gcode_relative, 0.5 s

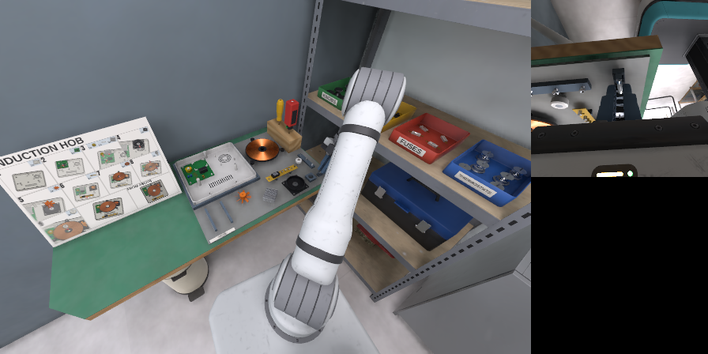R 434 -343 34, -7 50 -86, -99 -13 0, 9. Base. Camera -5 117 648, 60 -27 -75, -41 -91 0

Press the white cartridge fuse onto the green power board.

G91 G1 X-0.5 Y-0.1 Z9.5 A0.0 B0.0 C0.0 S0.0
